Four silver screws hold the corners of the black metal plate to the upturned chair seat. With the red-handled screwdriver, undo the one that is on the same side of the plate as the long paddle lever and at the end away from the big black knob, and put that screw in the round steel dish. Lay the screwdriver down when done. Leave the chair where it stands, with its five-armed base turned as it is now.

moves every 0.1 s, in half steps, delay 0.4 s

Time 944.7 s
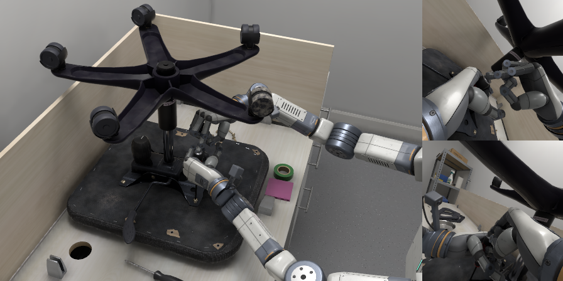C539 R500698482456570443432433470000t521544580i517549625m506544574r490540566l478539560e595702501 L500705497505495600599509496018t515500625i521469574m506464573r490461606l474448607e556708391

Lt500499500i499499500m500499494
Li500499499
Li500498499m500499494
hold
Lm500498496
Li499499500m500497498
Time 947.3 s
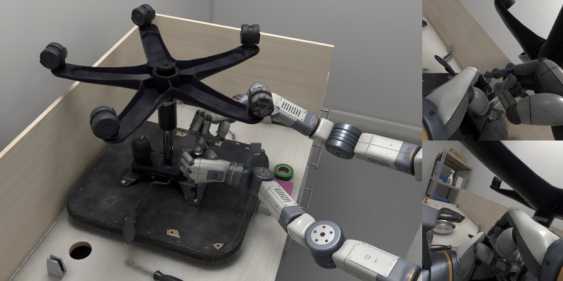C539 R500698482456570443432433470000t521544580i517550625m506544574r490540566l478539560e595702501 L489706494438496579578509562025t515501624i519461571m504460569r490461606l474448607e570704416

Lt500499500i501503501m499501505
Ri499504501 Li500502502m498499507
Li500502502m499500504
Lt500502500m501502501
Ri499503500 Lt500502500
Lt501500500m502503499
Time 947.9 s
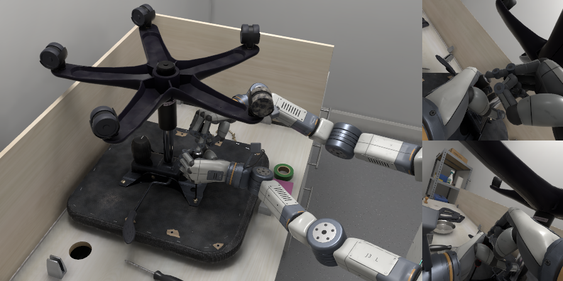C539 R500698482456570443432433470000t521544580i517550625m506544574r490540566l478539560e595702501 L489706494438495579578509562023t515502624i520464572m505462571r490461606l474448607e571704416

Lt500498500m501502499
hold
hold
L505500503500516500500t500501500
L513498507500534502500
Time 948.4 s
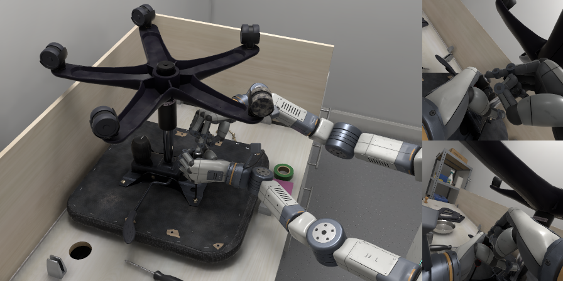C539 R500698482456570443432433470000t521544580i517550625m506544574r490540566l478539560e595702501 L489706494439495579578509562019t515500625i520466574m506465574r490461606l474448607e571704416

R499504498 L517498504500548502500t500501500e445514412
L525498506500564500500e449502407
L526498504500564500500t500499500e461498423
L518502500500548500500
L512502501500534500500t500501500
L511500498500528500500t500501500e494500484
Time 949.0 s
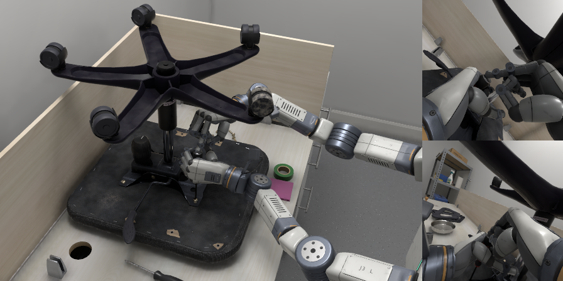C539 R500698482456570443432433470000t521544580i517550625m506544574r490540566l478539560e595702501 L492706496457495590590510543020t515500625i520466574m506465574r490461606l474448607e562707404

L509502498500524500500t500500499e497500489
R500502500 L504502499500516500500t500499500
hold
Lt500501500
hold
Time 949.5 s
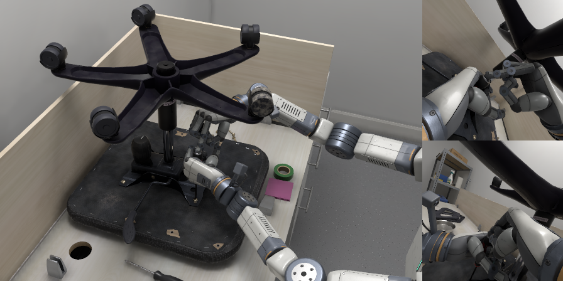C539 R500698482456570443432433470000t521544580i517550625m506544574r490540566l478539560e595702501 L499705497498495600600509502020t515501625i520466574m506465574r490461606l474448607e556707392

Lt501500500i500498497m500499496
Lt500499500m500499494
Li500499497
Li500498497m500499496
L500500500t500501500i500498497m500498496
Lt500501500i500498497m499498496
